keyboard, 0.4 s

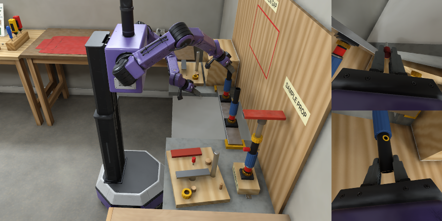R 391 767 1426, 62 75 25, -38 0 92, 30. L 213 969 1473, 68 67 30, -61 28 74, 16. Base. Camera 1808, 1 60 80, 100 -1 0

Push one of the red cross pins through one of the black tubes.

R> x30 L> d1 f22 s38 i12 e8 l9 x16
